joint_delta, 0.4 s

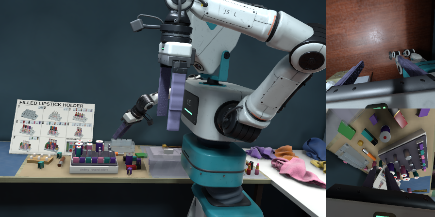R joints 68 109 -88 131 44 -57 -101, 366 -542 923, 48 -36 -80, 62 79 1, 32. L joints 13 136 9 100 140 -102 14, 306 398 1242, 0 0 -100, 0 -100 0, 128. Torso joints 375. Base. Camera 447 1082 1390, -18 -97 -18, -98 17 9

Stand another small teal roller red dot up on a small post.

R513571518400811409401500 L500500500502500501501500 B500500500
